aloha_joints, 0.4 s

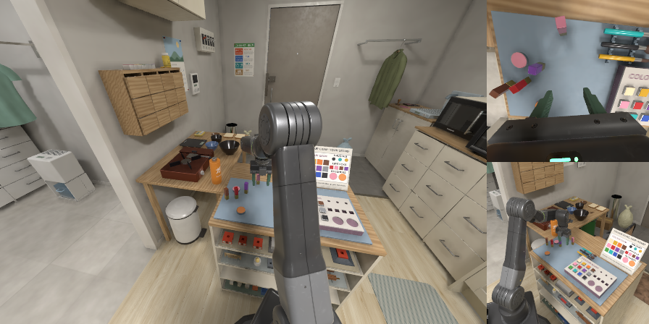R joints -48 38 74 0 68 13, 473 355 122, 0 0 -100, 57 -82 0, 60. Torso joints 335. Base. Camera -96 54 639, 69 50 -52, 58 -81 0
[-0.830, 0.660, 1.289, -0.003, 1.194, 0.223, 0.54, 0.335, 0.000, 0.000, 0.000]

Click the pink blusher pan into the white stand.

[-0.955, 0.786, 1.055, -0.002, 1.301, 0.290, 0.54, 0.335, 0.000, 0.000, 0.000]
